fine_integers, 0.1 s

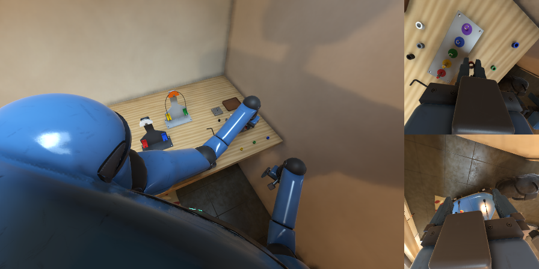R 490 -148 772, 5 1 -100, -17 -99 -2, 94. L 678 98 875, 27 -5 -96, -18 -98 0, 15. Camera 91 38 1545, 49 30 -82, 53 -85 0
48966,-14829,77191,-31172,2681,-827,9400,67754,9806,87524,30721,-2722,4360,1479

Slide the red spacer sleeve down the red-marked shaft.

48971,-14822,77191,-31179,2684,-833,9400,65522,14519,87567,30753,-2724,4294,41
